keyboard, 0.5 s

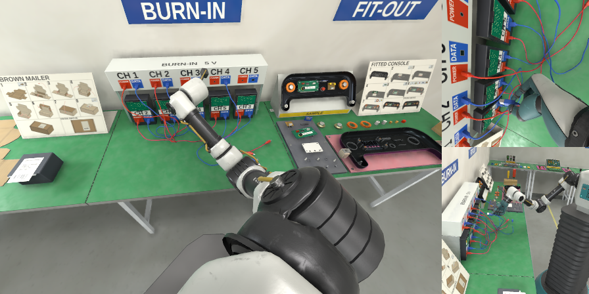R -178 468 628, -79 34 51, 48 86 17, 2, tips 15 33 124, 17 55 126, 7 45 63, -10 43 56, -22 42 51. Base. Head -49 49. Camera 688, 1 76 65, 100 -2 0

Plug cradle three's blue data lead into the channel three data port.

> d61 r29 w54 k7 e4 j23 x2 thumb 1 6 -3 index 2 -7 -4
